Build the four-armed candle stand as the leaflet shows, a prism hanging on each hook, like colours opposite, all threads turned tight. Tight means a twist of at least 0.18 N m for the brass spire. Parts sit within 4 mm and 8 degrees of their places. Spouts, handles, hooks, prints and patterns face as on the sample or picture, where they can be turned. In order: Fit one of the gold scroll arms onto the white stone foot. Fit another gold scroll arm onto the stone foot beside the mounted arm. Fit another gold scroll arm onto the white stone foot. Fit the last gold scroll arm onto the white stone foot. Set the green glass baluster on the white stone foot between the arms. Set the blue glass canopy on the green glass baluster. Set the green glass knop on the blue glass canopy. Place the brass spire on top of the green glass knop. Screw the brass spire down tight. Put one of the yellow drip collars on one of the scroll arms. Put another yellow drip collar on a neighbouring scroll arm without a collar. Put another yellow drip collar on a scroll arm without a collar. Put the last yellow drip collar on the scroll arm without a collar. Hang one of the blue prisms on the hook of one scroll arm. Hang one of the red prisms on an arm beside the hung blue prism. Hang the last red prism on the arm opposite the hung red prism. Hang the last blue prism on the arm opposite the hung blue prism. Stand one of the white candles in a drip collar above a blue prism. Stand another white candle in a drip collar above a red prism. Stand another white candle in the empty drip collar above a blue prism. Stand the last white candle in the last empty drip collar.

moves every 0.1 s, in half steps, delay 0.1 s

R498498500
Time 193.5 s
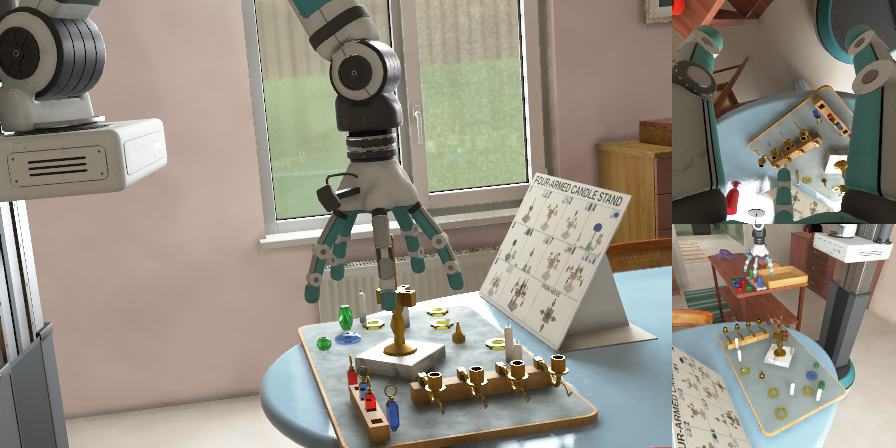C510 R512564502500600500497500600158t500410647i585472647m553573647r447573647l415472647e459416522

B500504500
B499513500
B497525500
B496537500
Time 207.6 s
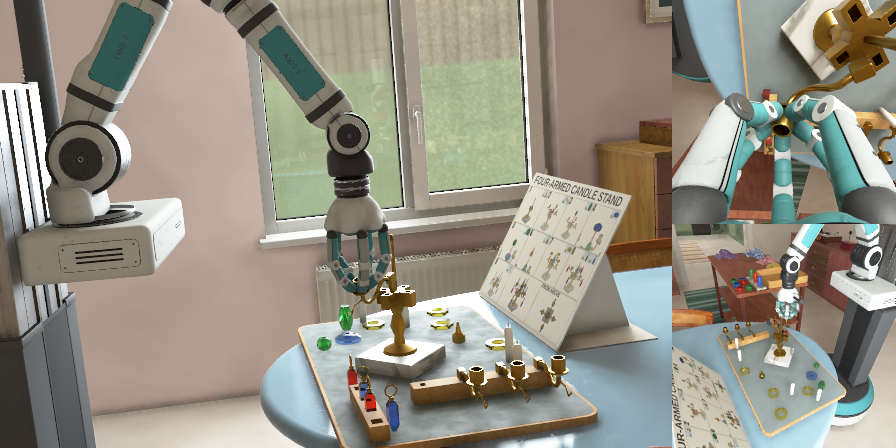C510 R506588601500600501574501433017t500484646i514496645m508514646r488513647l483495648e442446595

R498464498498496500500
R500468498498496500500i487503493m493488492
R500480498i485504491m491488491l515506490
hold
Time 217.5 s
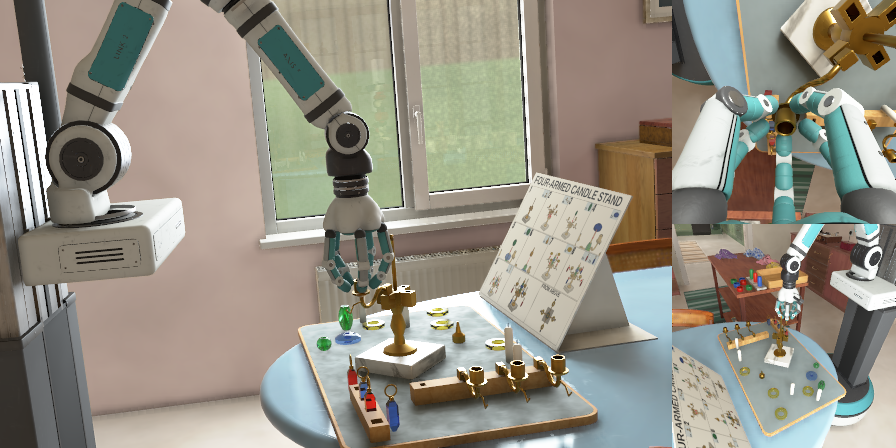C510 R506586601500600501572501430032t500477646i522493647m514519647r486519646l477492647e441445595

R515468479500488500500
R527482465502482500500
R537494453502476500500
R548514444500472500500
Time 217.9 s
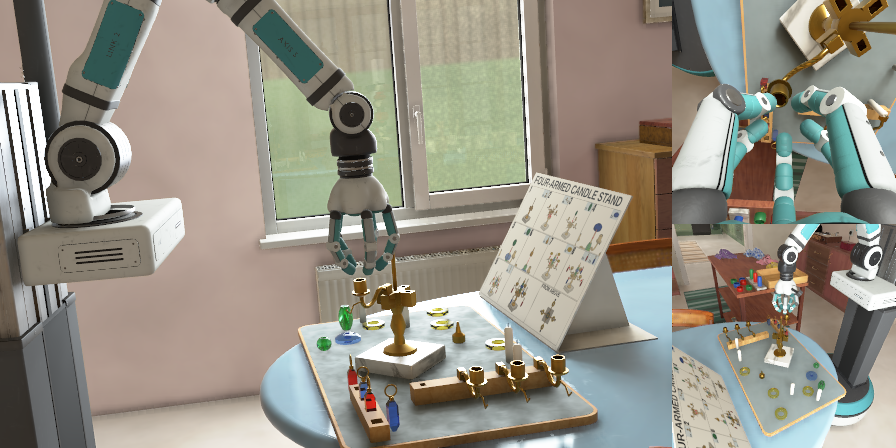C510 R510579595500600502579501439035t500475646i524492647m515521647r485520647l476492647e440444592

R553532441500468500500
R555544440502468500500
R557550440502468498500
R557554440500466498500
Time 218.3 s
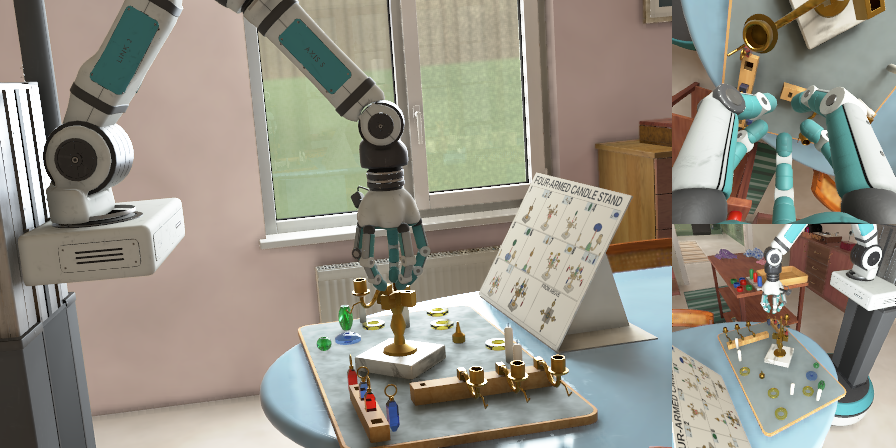C510 R521585584499600503590502456035t500475646i524492647m515521647r485520647l476492647e450450588

R555552442500466498500
R555550442502468498500
R557548442502468498500
R554546447500468498500
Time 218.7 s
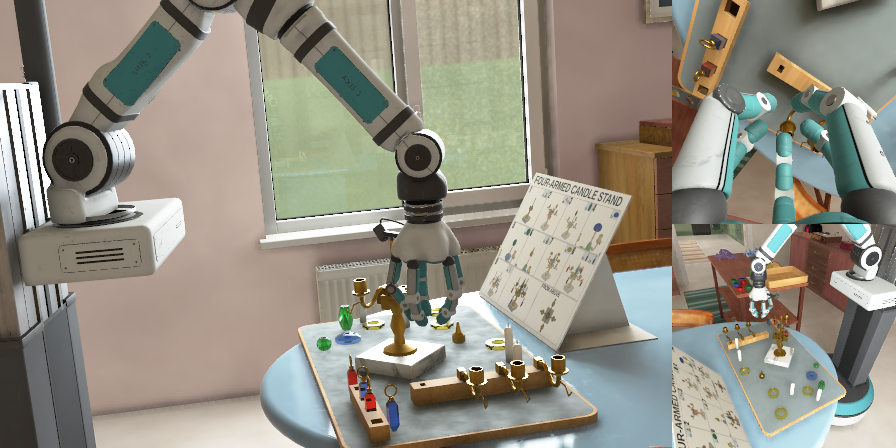C510 R535599570499600504599502484035t500475646i524492647m515521647r485521647l476492647e466466579

R549542450499470496500
R542536459501474496500
R531528469502480498500
R516514483500490498500
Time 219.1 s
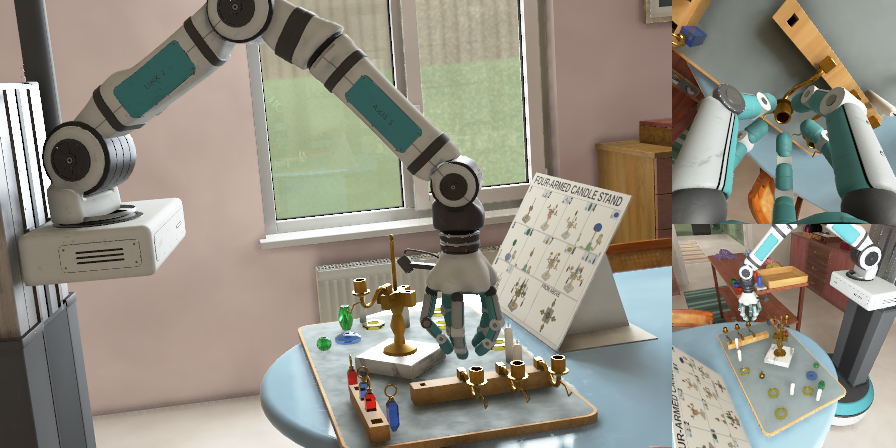C510 R546608560499600505600501505035t500475646i524492647m515521647r485521647l476492647e474477574

hold
hold
R498498500500500500500
hold
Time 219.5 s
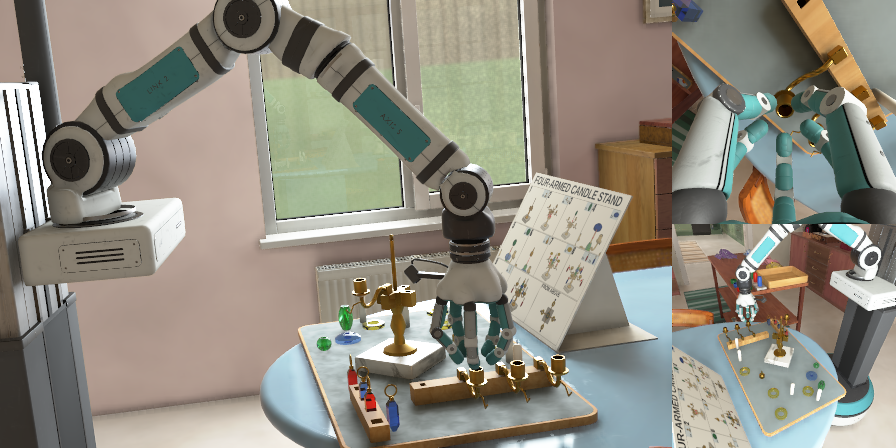C510 R547609558500600504600500508035t500475646i524492647m515521647r485521647l476492647e474478574

R500502500
R498514500
R498528500
R498532500
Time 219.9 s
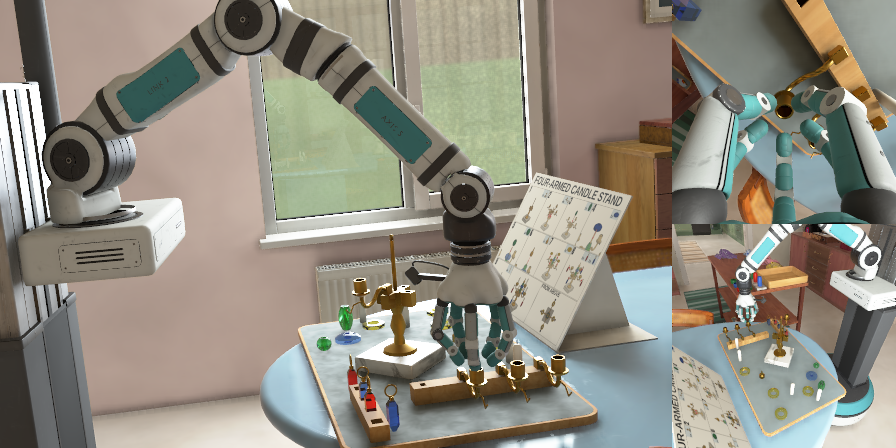C510 R547612558499600504600500508035t500475646i524492647m515521647r485521647l476492647e475480574

R498526502
R498514500
hold
hold
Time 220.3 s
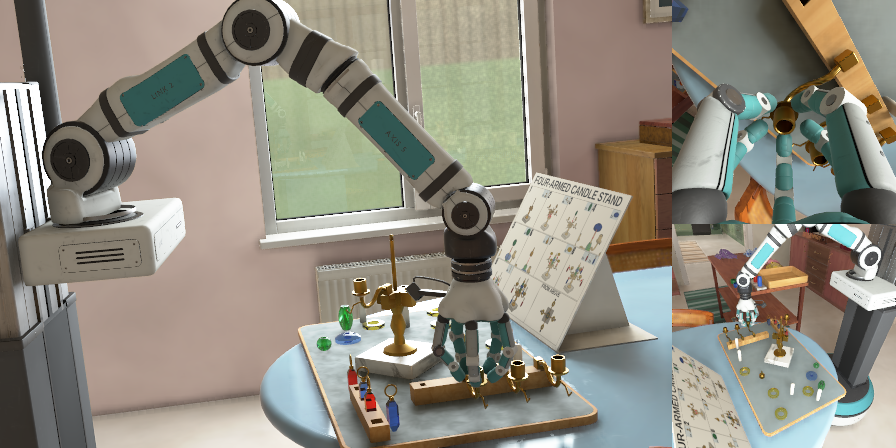C510 R547617559499600504600500508035t500475646i524492647m515521647r485521647l476492647e477482573

R498496500
hold
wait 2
R500498502
hold
